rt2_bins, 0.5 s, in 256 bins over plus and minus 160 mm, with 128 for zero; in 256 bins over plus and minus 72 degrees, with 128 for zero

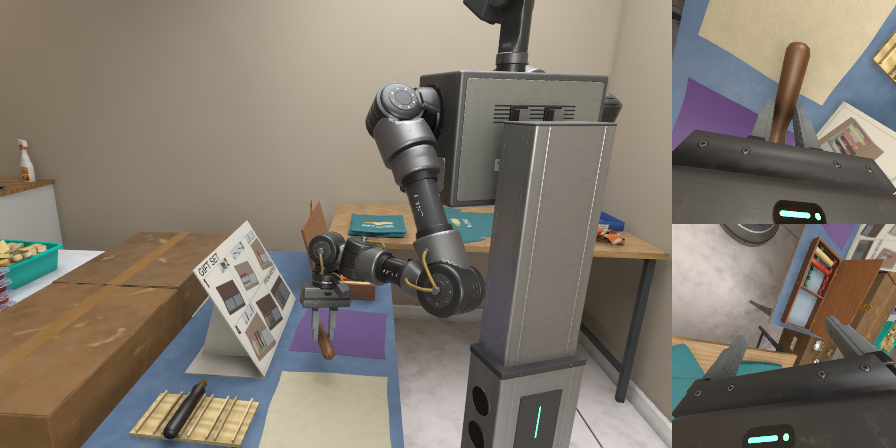R 677 -194 440, -14 43 -89, -28 85 45, 110. L 82 410 93, -12 8 -99, 5 100 8, 27. Base. Camera -805 635 622, 93 -26 -27, -27 -96 1

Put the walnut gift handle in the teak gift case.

0 128 128 128 128 128 128 0 207 81 127 122 106 156 254 128 128 128
